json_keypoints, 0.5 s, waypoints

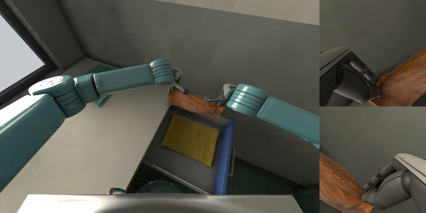R 483 -263 876, 14 -5 -99, 90 -41 15, 1, tips 15 35 125, 22 52 126, 5 51 125. L 571 -72 877, 12 -5 -99, -90 41 -14, 1, tips 13 -35 125, 18 -50 125, 3 -51 126. Base. Head 0 55. Camera 159 0 1305, 57 0 -82, 0 -100 0
{"right": {"points": [466.5, -256.3, 994.7, 473.2, -258.3, 874.4, 492.3, -267.1, 877.5], "thumb": [15.3, 34.9, 124.6], "index": [22.4, 51.5, 125.7], "middle": [4.9, 50.8, 125.4]}, "left": {"points": [555.8, -65.5, 996.1, 561.3, -67.6, 875.7, 580.2, -76.2, 878.6], "thumb": [12.5, -35.0, 124.7], "index": [17.8, -50.4, 125.3], "middle": [3.3, -51.4, 125.5]}, "base": [0.0, 0.0, 0.000], "head": [0.001, 0.959]}

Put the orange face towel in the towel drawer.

{"right": {"points": [452.4, -304.7, 938.3, 458.3, -306.9, 818.0, 476.4, -315.1, 820.7], "thumb": [17.1, 55.9, 116.9], "index": [19.9, 37.6, 119.5], "middle": [4.5, 44.2, 121.9]}, "left": {"points": [540.3, -113.0, 938.7, 546.4, -115.3, 818.5, 564.5, -123.5, 821.2], "thumb": [17.1, -57.7, 116.5], "index": [19.6, -37.2, 119.6], "middle": [4.3, -43.7, 121.6]}, "base": [-0.1, -0.1, 0.000], "head": [0.003, 0.957]}
